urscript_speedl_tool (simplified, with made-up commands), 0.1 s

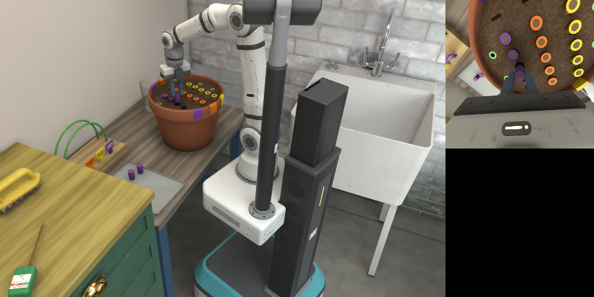R -178 776 1388, 0 100 1, 88 0 48, 22. Base. Camera 1046, 1 61 79, 100 -1 0

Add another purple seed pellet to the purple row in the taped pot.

speedl(in_tool([0.000, 0.000, 0.036, 0.00, 0.00, 0.00]), a=5)
rq_move(224)
set_base([0.000, 0.000, 0.00])
